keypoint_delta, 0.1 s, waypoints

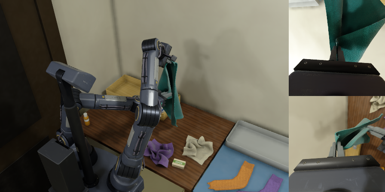R 86 816 1298, 40 71 58, -41 70 -58, 4. L 80 997 1253, 74 25 62, -64 0 77, 3. Base. Camera 1376, -3 63 78, 100 5 0

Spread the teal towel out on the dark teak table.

R500500499497502498501496503 L500500500503500497497500504 B500500500
